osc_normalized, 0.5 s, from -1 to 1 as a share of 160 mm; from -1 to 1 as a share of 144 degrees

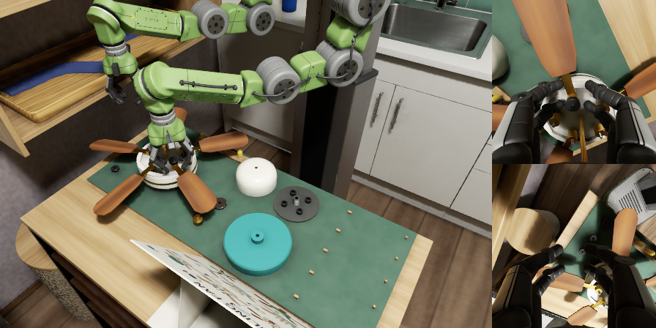R 555 -228 173, 0 1 -100, -81 59 0, 31, tips 19 -24 146, 18 23 147, -18 24 146, -18 -23 147. L 565 54 110, 1 0 -100, 95 -32 1, 32, tips 19 24 147, 18 -24 146, -18 -24 146, -18 24 146. Base. Camera 812 760 786, -41 -59 -69, -81 59 -3

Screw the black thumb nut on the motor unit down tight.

[0.000, 0.000, 0.000, 0.000, 0.000, 0.000, 0.51, 0.000, 0.000, 0.000, 0.000, 0.000, 0.000, 0.000, 0.000, 0.000, 0.000, 0.000, 0.000, -0.109, -0.035, 0.003, 0.001, 0.001, 0.438, 0.62, 0.000, -0.032, 0.000, 0.000, 0.028, 0.001, 0.000, 0.022, 0.003, 0.000, -0.030, 0.000, 0.000, 0.000, 0.000]
